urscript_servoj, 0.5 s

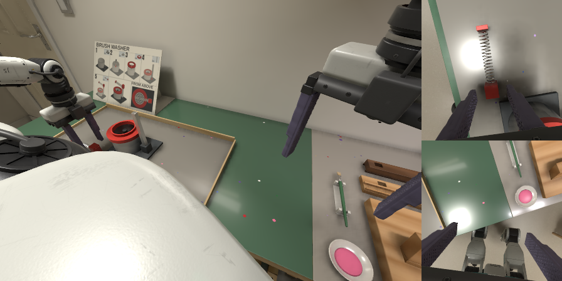R joints 118 0 -86 83 -62 97 -95, 366 72 277, 0 0 -100, 0 -100 0, 128. L joints 63 130 -91 91 -72 69 -107, 82 695 61, 0 0 -100, 90 43 0, 56. Torso joints 297. Base. Camera 123 64 493, 47 57 -67, 77 -64 0
servoj([2.0626, 0.0037, -1.5007, 1.4403, -1.0885, 1.6950, -1.6564]) # right
rq_move(0) # right
servoj([1.1074, 2.2635, -1.5876, 1.5858, -1.2616, 1.2012, -1.8690]) # left
rq_move(143) # left
set_torso([0.297])
set_base([0.000, 0.000, 0.0000])

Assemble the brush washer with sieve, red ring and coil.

servoj([2.0635, 0.0036, -1.5001, 1.4391, -1.0878, 1.6963, -1.6569]) # right
servoj([1.1396, 2.2372, -1.6593, 1.5807, -1.2858, 1.1487, -1.8599]) # left
